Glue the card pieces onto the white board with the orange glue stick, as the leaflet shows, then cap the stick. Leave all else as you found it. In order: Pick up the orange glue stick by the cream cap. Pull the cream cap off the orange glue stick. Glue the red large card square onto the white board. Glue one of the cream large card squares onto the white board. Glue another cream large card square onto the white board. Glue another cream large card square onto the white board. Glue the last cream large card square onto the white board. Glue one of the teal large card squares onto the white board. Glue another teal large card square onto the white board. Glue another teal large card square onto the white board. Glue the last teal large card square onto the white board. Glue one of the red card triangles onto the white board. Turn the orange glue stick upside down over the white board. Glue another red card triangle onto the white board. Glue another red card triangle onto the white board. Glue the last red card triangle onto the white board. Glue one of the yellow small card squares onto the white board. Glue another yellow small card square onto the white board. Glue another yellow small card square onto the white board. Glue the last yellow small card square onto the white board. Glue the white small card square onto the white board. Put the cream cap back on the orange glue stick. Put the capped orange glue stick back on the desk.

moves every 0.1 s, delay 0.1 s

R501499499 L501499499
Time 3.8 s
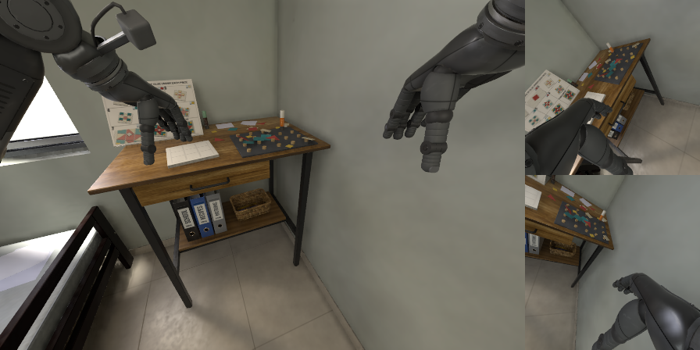C532 R553525311500600500521500598096t515488623i521606624m504606625r487607622l472604602e608512251 L451531335500600500479500402096t515512623i521394624m504394625r487393622l472396602e390534290 E513522

R500497498 L500497498
R500492497e499497502 L500492497e503498502
R500485497501500500500e499493502 L500485497501500500500e504493503
R500480497e498487501 L501480497e505487502
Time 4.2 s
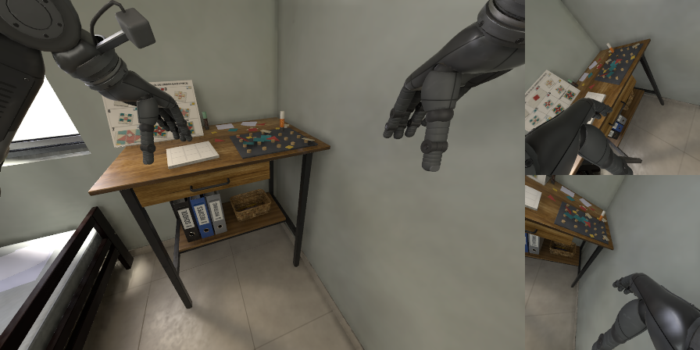C531 R553524312500600500521500598096t515488623i521606624m504606625r487607622l472604602e608513253 L451531336500600500479500402096t515512623i521394624m504394625r487393622l472396602e392536292 E513522

R500477497e497483500 L500476497e505483500
R500473497e496480499 L500472498e506480500
R501470499e495478499 L500470499e507478500
R501472500e495477498 L501471499e506478500
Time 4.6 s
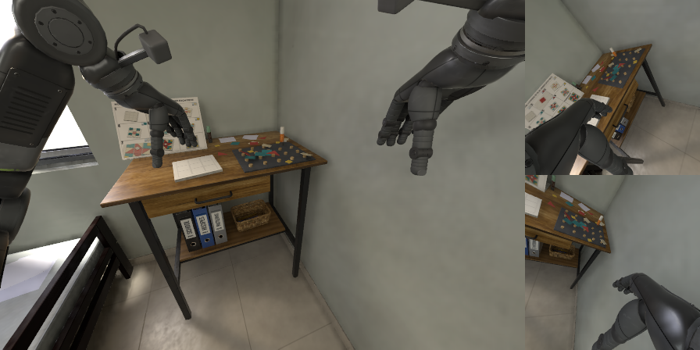C528 R554525317500600501521499598096t515488623i521606624m504606625r487607622l472604602e608517258 L452532341501600500479501402096t515512623i521394624m504394625r487393622l472396602e394540298 E513522

R501475499e497478497 L501475499e504479499
R500477499e498479497 L501477499e503479497
R500477499e498478497 L501477499e502479497
R500477499e498478497 L501476499e503479498
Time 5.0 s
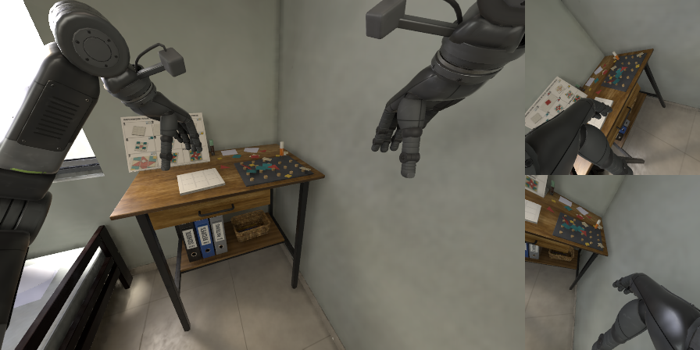C526 R555526323500600500521500598096t515488623i521606624m504606625r487607622l472604602e608518263 L454533347500600500479500402096t515512623i521394624m504394625r487393622l472396602e398541303 E513522

R501476499e498478497 L501476499e503479499
R501476499e498478498 L500476500e503479499
R501476499e498478498 L500477499e502479499
R501477500e498479499 L501477499e503480499
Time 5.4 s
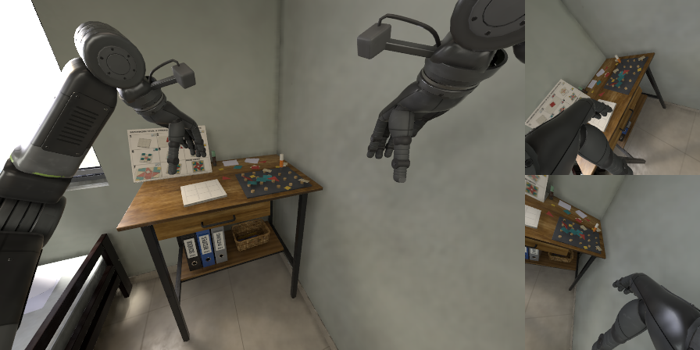C524 R556528327500600500521500598096t515488623i521606624m504606625r487607622l472604602e608520266 L455534351500600500479500402096t515512623i521394624m504394625r487393622l472396602e400543307 E513522

R501478500e498479499 L501477499e503480500
R501479499e499480499 L501477499e503480500
R501478499e499480499 L501478499e503481500
R500478499e498480500 L501478499e503482501
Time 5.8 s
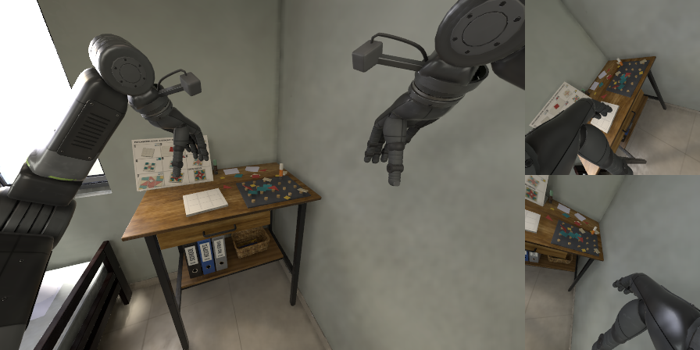C523 R557529330500600500521500598096t515488623i521606624m504606625r487607622l472604602e608521268 L456535354500600500479500402096t515512623i521394624m504394625r487393622l472396602e402545309 E513522

R500479499e499480500 L500479499e503482501
R500479499e499480501 L500479499e504482502
R501479499500500500500e500480501 L501479499e504483502
R501483499e501482501 L501483499e502484502
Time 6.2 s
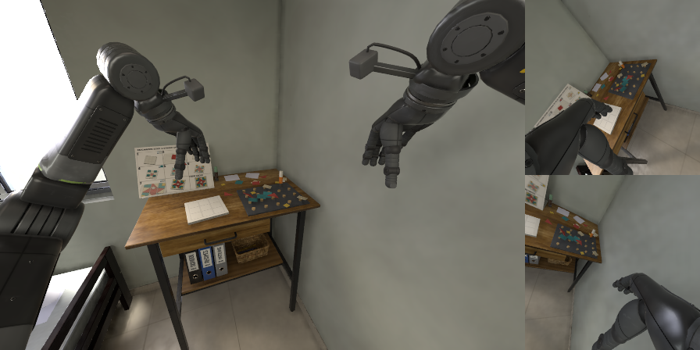C522 R557529332500600500521500598096t515488623i521606624m504606625r487607622l472604602e608524269 L456536356500600500479500402096t515512623i521394624m504394625r487393622l472396602e403548311 E513522

R501489498e501488501 L501488499e500489501
Re501496501 L500494499500500500500
hold
hold
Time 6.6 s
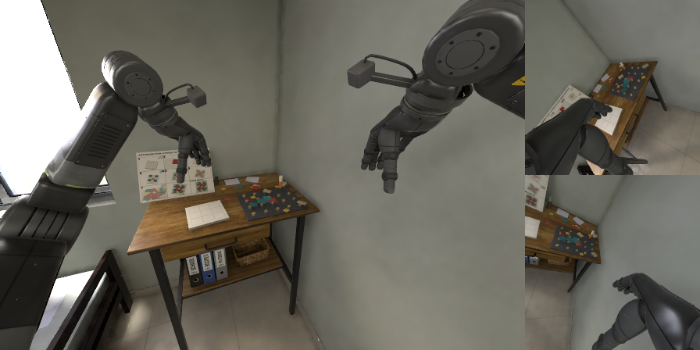C522 R557532332500600500521500598096t515488623i521606624m504606625r487607622l472604602e608524270 L456538356500600500478500402096t515512623i521394624m504394625r487393622l472396602e404549312 E513522

R500497498
hold
hold
B500500503
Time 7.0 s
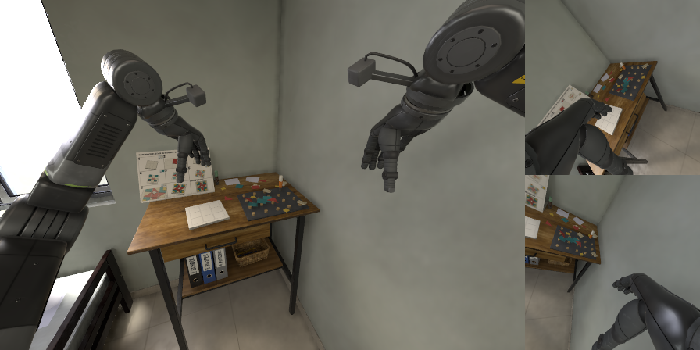C522 R557531332500600500521500598096t515488623i521606624m504606625r487607622l472604602e608524270 L456538356500600500478500402096t515512623i521394624m504394625r487393622l472396602e404548312 E513522

B500500512
B500500525
B500500540
B500500552
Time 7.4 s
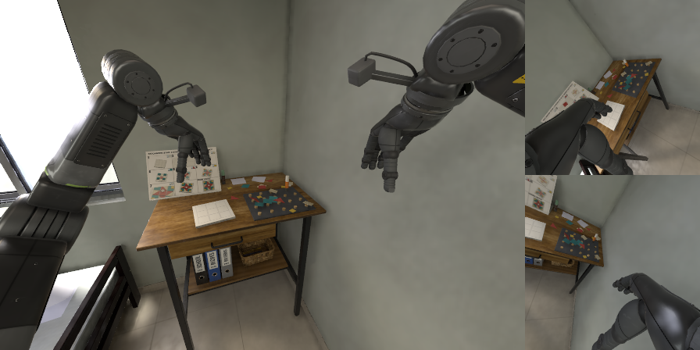C522 R557531332500600500521500598096t515488623i521606624m504606625r487607622l472604602e608524270 L456538356500600500478500402096t515512623i521394624m504394625r487393622l472396602e403548312 E513522

B500500561
B500500568
B500500572
B500500575
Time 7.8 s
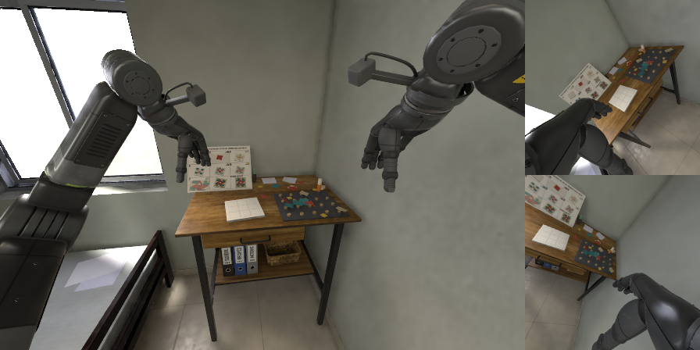C522 R557531332500600500521500598096t515488623i521606624m504606625r487607622l472604602e609524267 L456538356500600500478500402096t515512623i521394624m504394625r487393622l472396602e406548314 E513522

B500500572
B500500567
B500500558
B500500549
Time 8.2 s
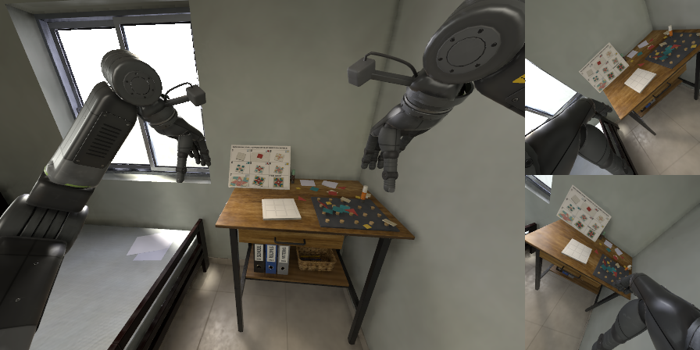C522 R557531332500600500521500598096t515488623i521606624m504606625r487607622l472604602e609524268 L456538356500600500478500402096t515512623i521394624m504394625r487393622l472396602e406548314 E513522

B500500537
B500500523
hold
B504500501
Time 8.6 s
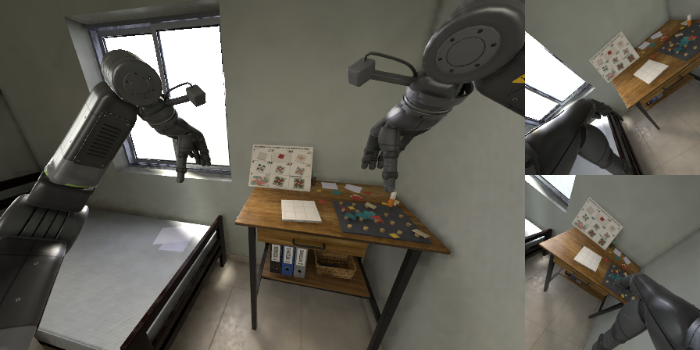C522 R557531332500600500521500598096t515488623i521606624m504606625r487607622l472604602e608524270 L456538356501600500478500402096t515512623i521394624m504394625r487393622l472396602e404549312 E513522

B509500499
B516500499
B522501499
B528501500
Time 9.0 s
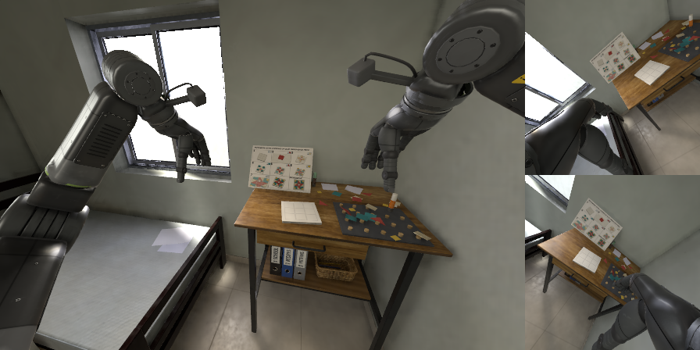C522 R557531333500600501521499598096t515488623i521606624m504606625r487607622l472604602e608524271 L456537356500600501478501402096t515512623i521394624m504394625r487393622l472396602e404549312 E513522

B533501500
R501500502 B538501499
B542501499
B547501499
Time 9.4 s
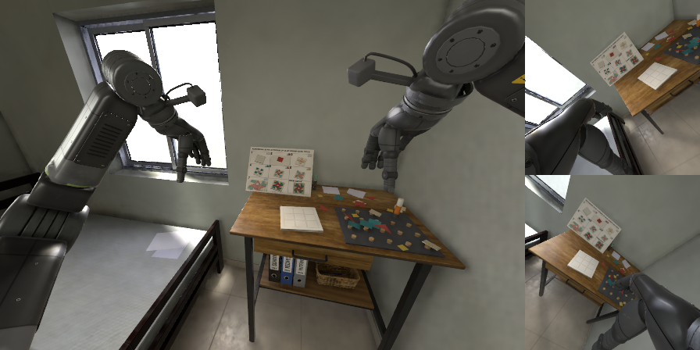C522 R558531333500600500521500598096t515488623i521606624m504606625r487607622l472604602e608524271 L456538356500600500478500402096t515512623i521394624m504394625r487393622l472396602e404548312 E513522

B551501499
B554501499
B557501500
B560501500
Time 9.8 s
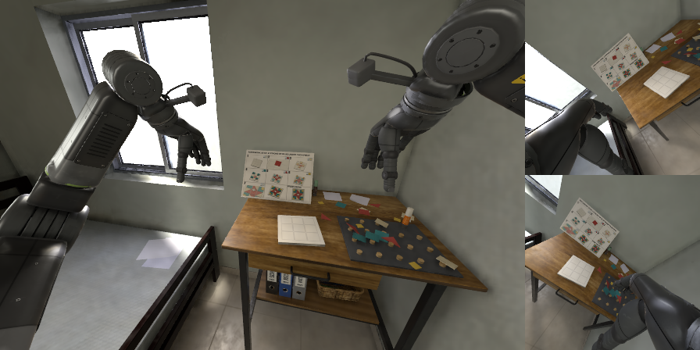C522 R558531333500600500521500598096t515488623i521606624m504606625r487607622l472604602e608524271 L456538356500600500478500402096t515512623i521394624m504394625r487393622l472396602e404548312 E513522

B561501499
B563501499
B562502499
B563502499
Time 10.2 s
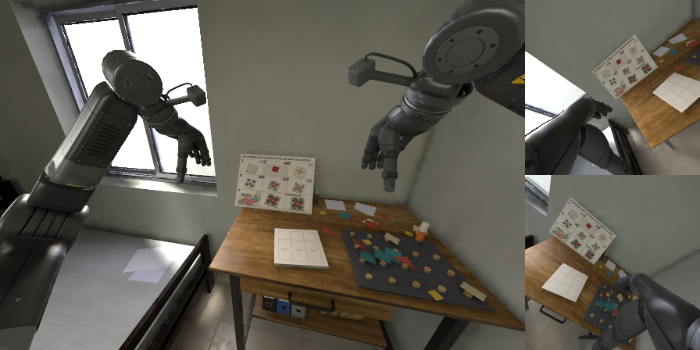C522 R558531333500600500521500598096t515488623i521606624m504606625r487607622l472604602e607524267 L456538356500600500478500402096t515512623i521394624m504394625r487393622l472396602e403548308 E513522

B561501499
L500498497500500500500 B560501499
B557501499
B554501499
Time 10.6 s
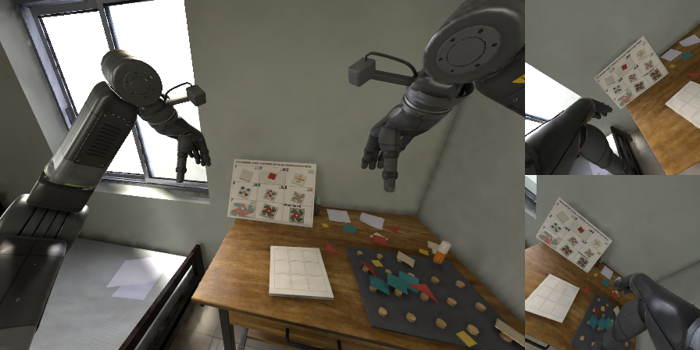C522 R557531332500600500521500598096t515488623i521606624m504606625r487607622l472604602e608524267 L456538356500600500478500402096t515512623i521394624m504394625r487393622l472396602e403548308 E513522

B551501500
B547501500
B543501499
B538501499
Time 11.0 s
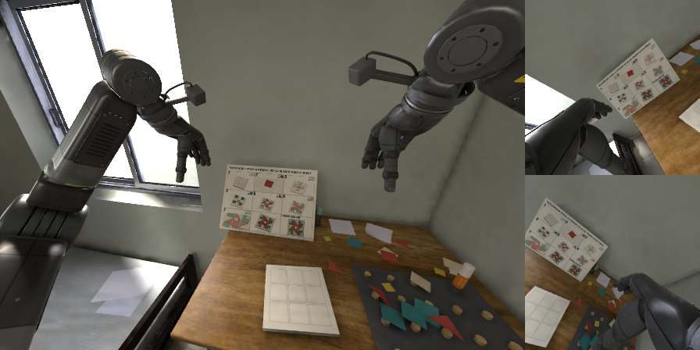C522 R557531332500600500521500598096t515488623i521606624m504606625r487607622l472604602e608524269 L456538356500600500478500402096t515512623i521394624m504394625r487393622l472396602e404548311 E513522

B533501500
B527501500
B522501499
B516500499
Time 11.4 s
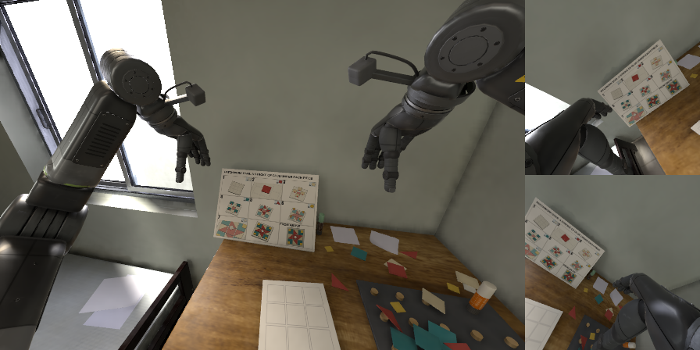C522 R557531332500600500521500598096t515488623i521606624m504606625r487607622l472604602e608524268 L456538355500600500478500402096t515512623i521394624m504394625r487393622l472396602e403548309 E513522

B510500500
hold
hold
hold
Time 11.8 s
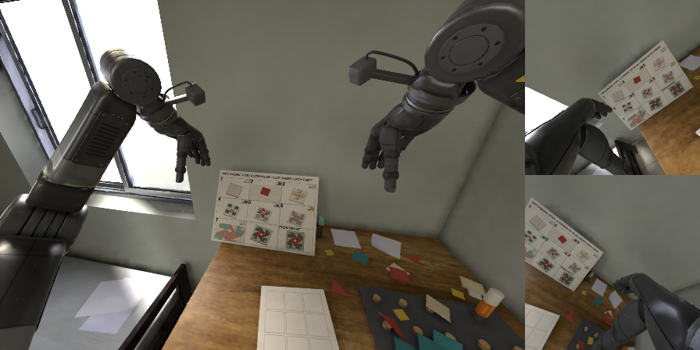C522 R557531332500600500521500598096t515488623i521606624m504606625r487607622l472604602e608524269 L456538355500600500478500402096t515512623i521394624m504394625r487393622l472396602e404548311 E513522

hold
hold
R501500501
E492510
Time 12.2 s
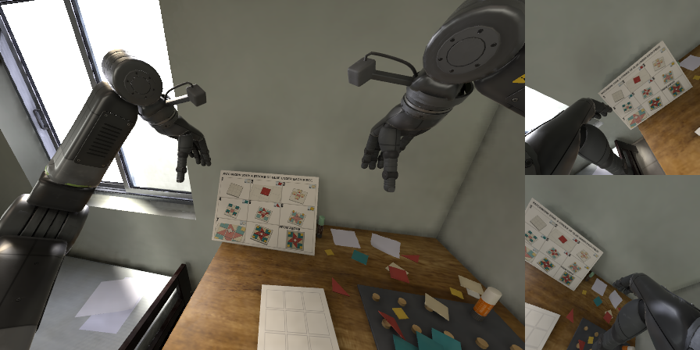C522 R558531333500600500521500598096t515488623i521606624m504606625r487607622l472604602e608524270 L456538356500600500478500402096t515512623i521394624m504394625r487393622l472396602e404548312 E513522

E473535
E449567
L500498497 E430592
E426599
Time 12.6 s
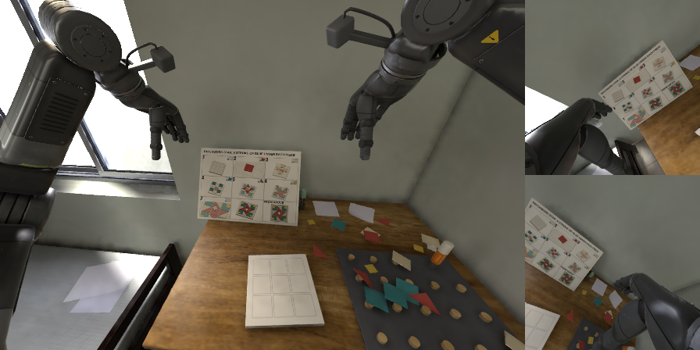C535 R538526342500600500504500600096t515488623i521606624m504606625r487607622l472604602e599519290 L434533348500600500496500400096t515512623i521394624m504394625r487393622l472396602e391543295 E503535

E437583
E460553
hold
hold
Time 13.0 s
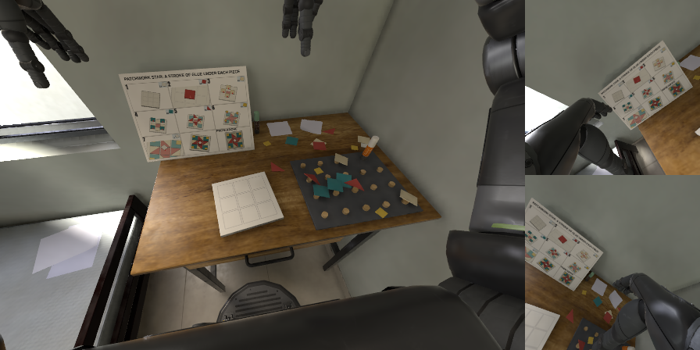C552 R513520351500600500483500599096t515488623i521606624m504606625r487607622l472604602e584513313 L410527335500600500517500401096t515512623i521394624m504394625r487393622l472396602e379537274 E490551

hold
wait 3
Lt501500500i500499500
Lt520488503i501493497m500496500r500499500
Lt550458495i502483492m500486497r499491497l499498499
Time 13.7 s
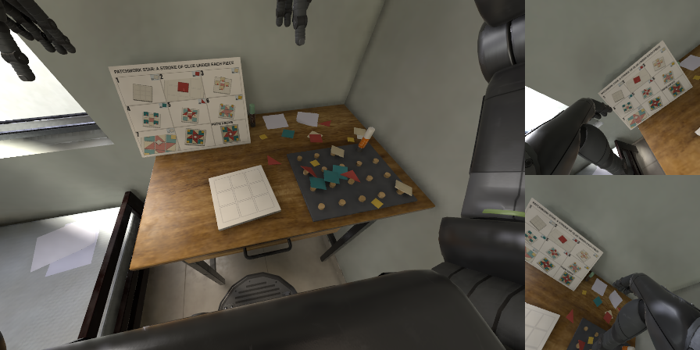C552 R512520351500600500482500598096t515488623i521606624m504606625r487607622l472604602e583513313 L410527334500600500518500402096t519510624i521394624m504393625r487393622l472396602e379537273 E490552

Lt559428477i504468479m500466488r498484494l495492495
Lt536411458i505470478m500466485r496470483l491486489
Lt496420455m500471482l490485486
Lt478450471r497484488l493490490
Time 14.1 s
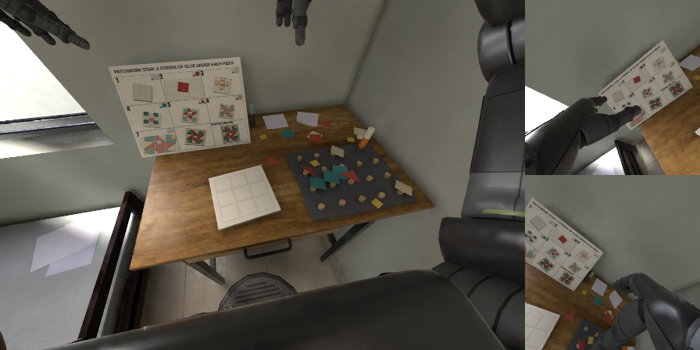C552 R512520351500600500482500598096t515488623i521606624m504606625r487607622l472604602e583513313 L410527334500600500518500402044t578419586i526364605m504356611r484365608l464383593e379537273 E490552

Lt481479489m501492492r499494494l496494493
Li499506503m501501501r500499498l498497497
Lt501501501i498528510m501522513r501511507l500501500
Lt504505503i497549506m500548515r502535513l503520512
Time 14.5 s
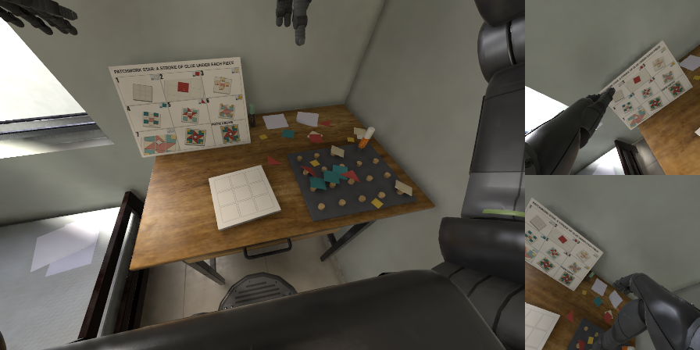C552 R512520351500600500482500598096t515488623i521606624m504606625r487607622l472604602e583513313 L410527334500600500518500402021t559398576i525371609m505355609r483362604l460379588e379537273 E490552

Lt503504503i498546498m500558504r503550506l506540510
Lm500540496r503545497l506542503
Lt503502500m500519495r502529491l505532493
Lt503502501i500504497m500507497
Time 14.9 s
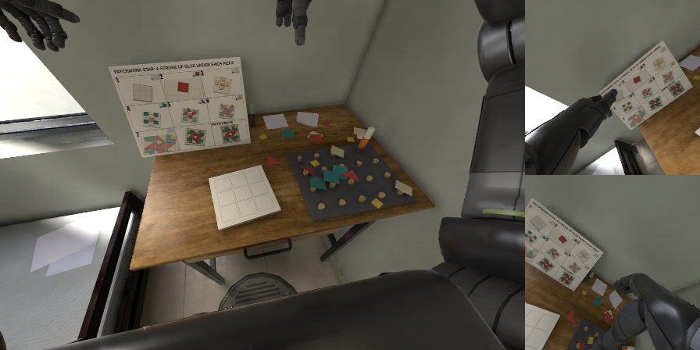C552 R512520351500600500482500598096t515488623i521606624m504606625r487607622l472604602e583513313 L410527334500600500518500402000t562402578i523417608m505411614r487417608l467425595e379537273 E490552

Lt502502501i500503497m500504497r500505497
Ll500502499
Rr500498500 Lm500501499
Ri501500500m501500500r500475500l501490505
Ri502500500m502500500r501445484l504460505
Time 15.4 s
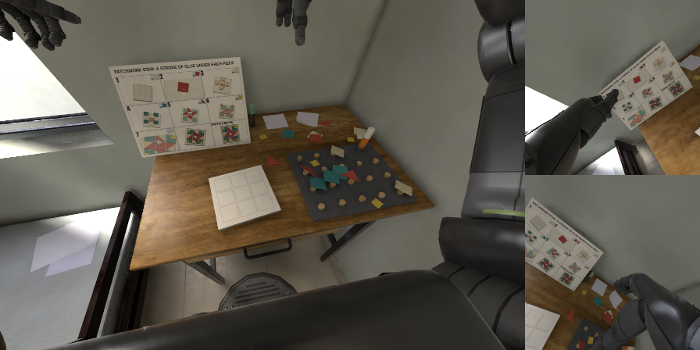C552 R512520351500600500482500598096t515488623i521606624m504606625r487605622l472604602e583513313 L410527334500600500518500402000t564404579i523420605m505416611r487422606l468431592e379537273 E490552

Rr502440459l507438484
Ri502500500r503460446l506447457
Rr501486461l503474455
Rr501498483l500497472
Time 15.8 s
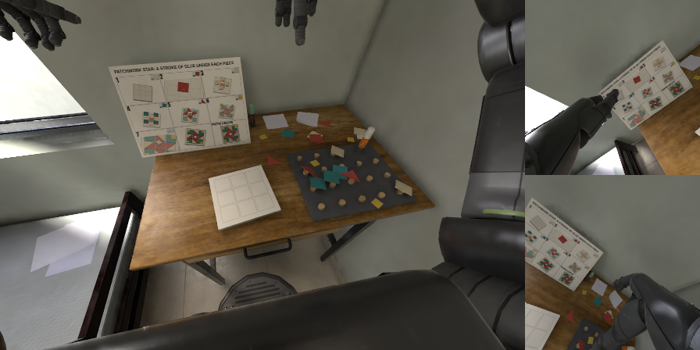C552 R512520351500600500482500598096t515488623i523605624m506606625r489542584l478543589e583513313 L410527334500600500518500402000t564404579i523420605m505416611r487422606l468431591e379537273 E490552

Rr500500495l500500493
R505501500l501500498 L503500499501501501500
R519511504500501500500l501500498e520503492 L509507499504506505500e494501492
R535521509500503500500t500503501i500494501m500497500e533510489 L516514500507512509500e489500484
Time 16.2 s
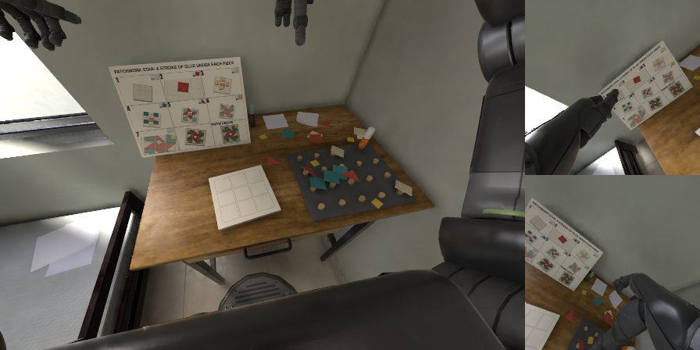C552 R513520352500600500482500598096t515488623i524605624m506606625r490540567l478538562e583513313 L410527334500600500517500402000t564404579i523420605m505416611r487422606l468431591e379537273 E490552

R546525511500508500500t500509501i500488501m500491500e536516488 L521517499508515510500e487500480
R548524512500513501500t500512501i500486501m500488500l500500499 L523518499508515510500e490502484
R548522514500516501500t500511500i500488500m500488500 L522520500508515510500e493508490
R548520515500516500500t500511500i500489500m500488500 L520520501509516510500e495513494
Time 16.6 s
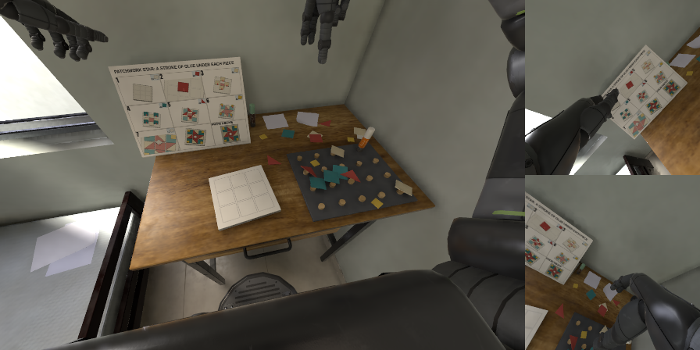C552 R528529356500600500492500600085t515496624i524594626m506598625r490540566l479539560e596518309 L416533335488599511498511401000t564404579i523420605m505416611r487422606l468431591e374537267 E490552

R548520514500516499500t500513500i500489500m500488500 L519520501509516511500
R547518513500515499500t500514500i500489500m500488500 L518519500508515511500
R548518513500515500500t500512500i500495500m500489500 L519519499508515510500e498517499
R549519513500515500500t500504500i500496500m500495500 L519519499508515510500
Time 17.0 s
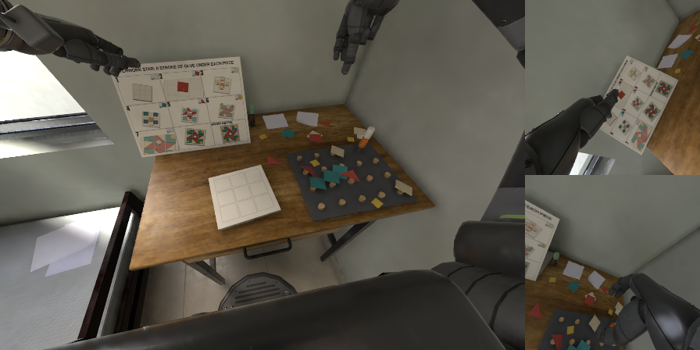C552 R550538363500600500517500599053t515513624i524579626m506582625r490540566l479539560e609526303 L424542336476593528472521406000t564404579i523420605m505416611r487422606l468431591e372544265 E490552

R549520513500516500500t500503500m500496500 L519520500509515510500
R547522513500516499500t500502500i500497500 L518520500509515511500
R546523513500517499500t500511499i499493499m500494499r500501498l500500498 L518520500509516511500
R544526512500517500500t500502500i500499500m500499500r500501500l501500500 L518520499508516510500
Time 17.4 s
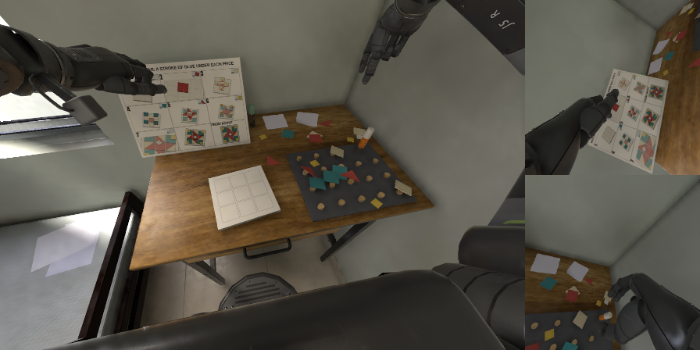C552 R567546368500600500535500594045t515517624i524576626m506577625r490540566l479539560e614531299 L431550337471586543452526416000t564404579i523420605m505416611r487422606l468431591e371549264 E490552

R542530512501517500500t500499500i500502500 L518520500508515510500
R539534511501517500500r500500501l500500501 L518520500508515510500
R535537510500518499500i500502500 L518520500509515511500
R530541508500517500500 L517521500509515511500
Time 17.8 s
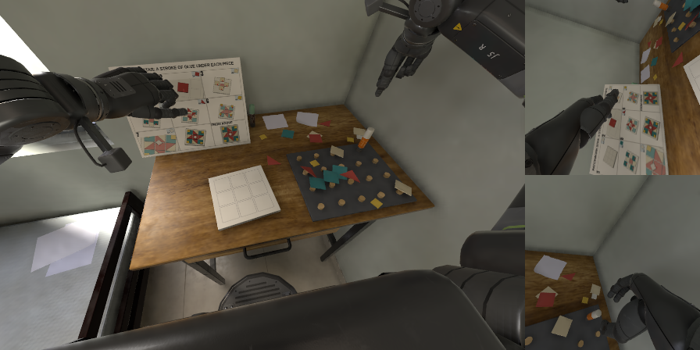C552 R586561374499600500559500581042t515518624i524576625m506575625r490541566l479539560e619538295 L439559339470574560430525434000t564404579i523420605m505416611r487422606l468431591e370556261 E490552

R523546506500516500500 L517521500509515510500
R517547504500513500500 L516520500508515510500
R509543502500508499500 L517520500508516511500
R504535500 L516520500508516511500
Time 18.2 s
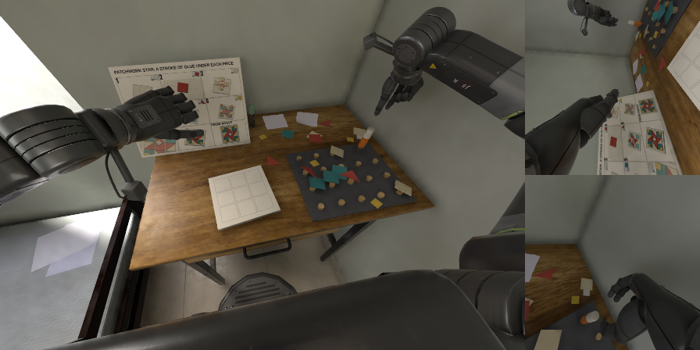C552 R595579377499600500574501567043t515518624i524576625m506576625r490541566l478539560e620544295 L446567340474561574414520453000t564404579i523420605m505416611r487422606l468431591e370561260 E490552

R501520499 L516521500508515510500
L516520500508515510500
R499499498 L516520500509515510500
L516520501509516510500
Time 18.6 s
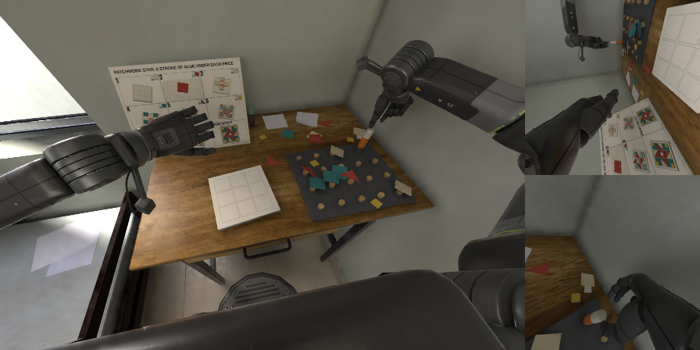C552 R595587377500600500575500566043t515518624i524576625m506576625r490541566l478539560e620546294 L453574341481551584405512472000t564404579i523420605m505416611r487422606l468431591e370565259 E490552

L516521501508516511500
L516520501508515511500
L515520501508515510500
L514518501508514509500
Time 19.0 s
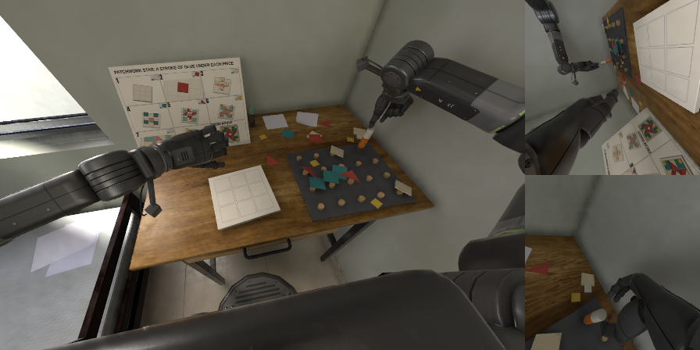C552 R595587377500600500575500566043t515518624i524576625m506576625r490541566l478539560e620546294 L460582342494538592400499494000t564404579i523420605m505416611r487422606l468431591e371568260 E490552

L508510500505509506500
L503503499
hold
hold
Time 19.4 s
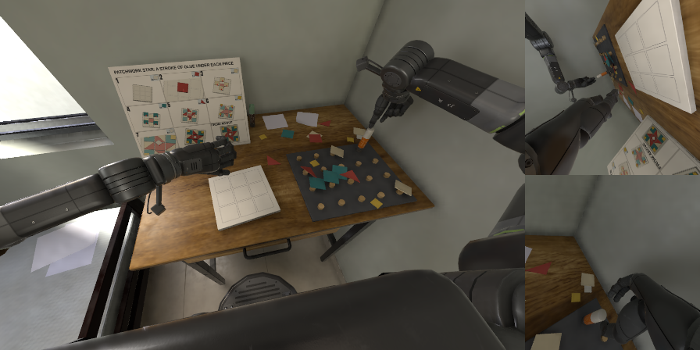C552 R595587377500600500575500566043t515518624i524576625m506576625r490541566l478539560e620546294 L464586342503531595401490506000t564404579i523420605m505416611r487422606l468431591e372568261 E490552

L499499499
hold
R499498499
R499497498 L498498498
hold
R499498498
hold
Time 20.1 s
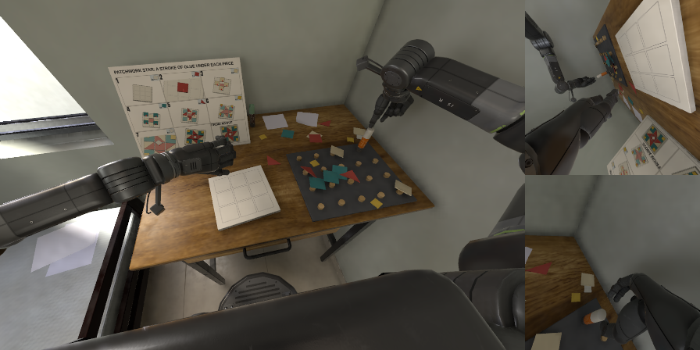C552 R595586377500600500575500566043t515518624i524576625m506576625r490541566l478539560e620546294 L464586342503531595401490506000t564404579i523420605m505416611r487422606l468431591e372568260 E490552

hold
R497507497
R495514495501500500500
R496518495e502503497
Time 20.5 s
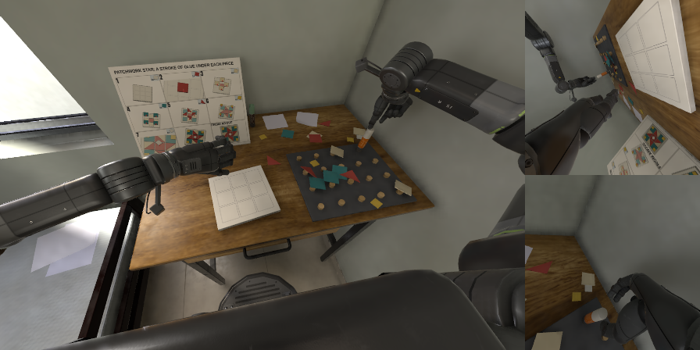C552 R594589376500600500575500566043t515518624i524576625m506576625r490541566l478539560e621546294 L464586342503531595401490506000t564404579i523420605m505416611r487422606l468431591e372568260 E490552

R498518497e500501500
R499517499
R499516499
R499510499
